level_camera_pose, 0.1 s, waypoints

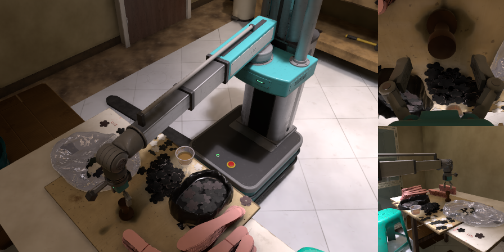R -221 916 614, 0 100 0, -72 0 70, 63. Camera 1026, 0 70 72, 100 0 0
R445729403500600500428500570063

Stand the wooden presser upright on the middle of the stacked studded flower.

R445735403501600500427501569063
